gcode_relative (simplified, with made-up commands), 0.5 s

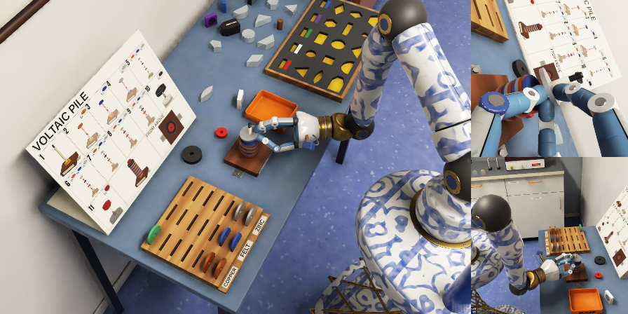R 527 108 96, 67 74 -7, 64 -53 56, 4, tips 0 -10 146, 11 6 147, -8 1 144. Base. Camera -32 725 1171, 42 -40 -82, -69 -72 0

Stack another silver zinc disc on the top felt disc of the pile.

G91 G1 X-19.5 Y1.9 Z15.3 A-2.2 B5.6 C-1.2 S7.8
M100 (thumb) 0.0 -1.4 0.3
M100 (index) 1.5 1.1 0.0
M100 (middle) -2.0 1.5 -0.3
